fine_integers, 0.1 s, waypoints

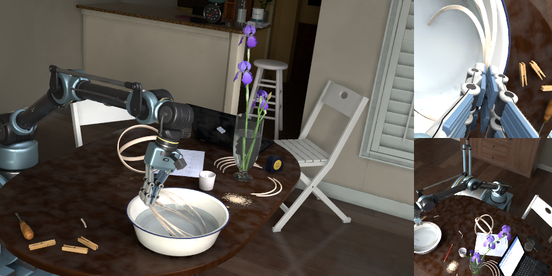R -68 -876 897, -22 15 -96, -78 57 27, 3. Camera -1164 -1561 1565, 85 40 -34, 45 -89 9
-6796,-87574,89695,13578,-26621,-3619,274

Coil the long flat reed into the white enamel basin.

-7317,-87347,86057,13280,-25916,-5380,0
